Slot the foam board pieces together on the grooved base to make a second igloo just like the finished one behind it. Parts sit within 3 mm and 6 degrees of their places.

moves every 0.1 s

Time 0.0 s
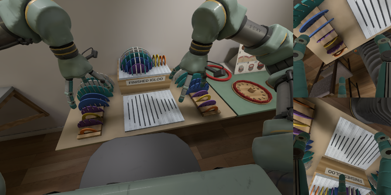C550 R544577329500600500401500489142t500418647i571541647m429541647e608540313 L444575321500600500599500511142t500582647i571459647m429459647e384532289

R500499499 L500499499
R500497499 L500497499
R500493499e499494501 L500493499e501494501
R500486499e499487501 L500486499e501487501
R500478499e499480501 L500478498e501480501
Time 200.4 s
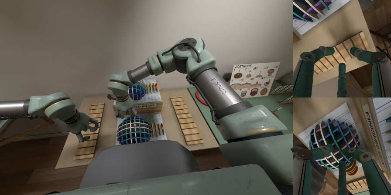C550 R473631327500600500580500560031t500470646i509505646m474516646e537543328 L426632301501600500511500401040t500528647i524486647m476486647e367551270

R516481501501502500500i515509500
R535479504501505501500i514508500
R554484506500510501500
R571491509500514500500
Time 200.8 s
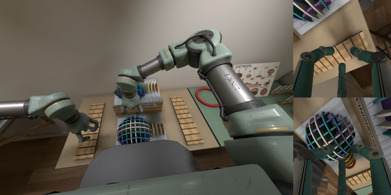C549 R485626329499600501584500555039t500472646i524513646m476514646e548538329 L426632301501600500511500401040t500528647i524486647m476486647e367551270

R579496509499517500500
R581498510500518500500
R581499509499518500500
R581499509500518500500
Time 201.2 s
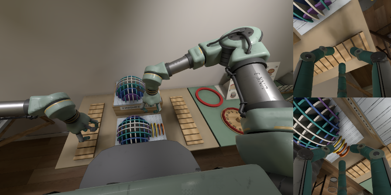C550 R512625333499600500593501537040t500472646i524514646m476514646e572536327 L426632301501600500511500401040t500528647i524486647m476486647e367551270

R581499509500518499500
R581499509500518499500
R581500509500518500500e566500469
R579503509499517500500
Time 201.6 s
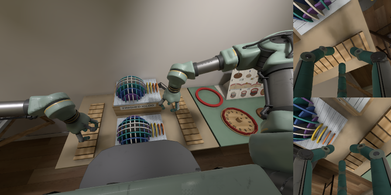C550 R538626336499600501599501516040t500472646i524514646m476514646e597536318 L426632301501600500511500401040t500528647i524486647m476486647e366551270

R574507508500515500500e555510467
R556514506500511499500e541521476
R537520503500506499500
R518516501
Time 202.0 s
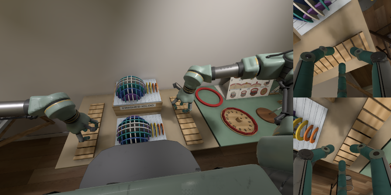C549 R556631338499600500600501505040t500472646i524514646m476514646e612541309 L426632301501600500511500401040t500528647i524486647m476486647e366551270

R507509500
hold
hold
hold
hold
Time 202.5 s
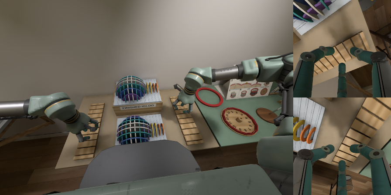C550 R557632338500600500600500504040t500472646i524514646m476514646e614543309 L426632301501600500511500401040t500528647i524486647m476486647e366551270

hold
hold
R499498499
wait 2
R500499499
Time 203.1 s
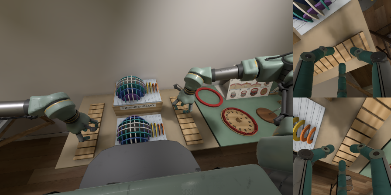C550 R557632338500600500600500504040t500472646i524514646m476514646e614543309 L426632301501600500511500401040t500528647i524486647m476486647e366551270

hold
hold
R500499499
hold
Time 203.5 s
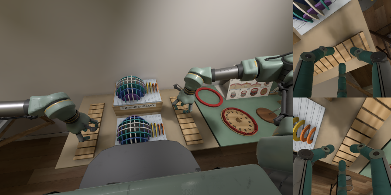C550 R557632339500600500600500504040t500472646i524514646m476514646e614543309 L426632301501600500511500401040t500528647i524486647m476486647e366551270

hold
hold
hold
hold
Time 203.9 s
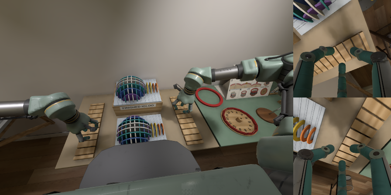C550 R557632339500600500600500504040t500472646i524514646m476514646e613543309 L426632301501600500511500401040t500528647i524486647m476486647e366551270

done
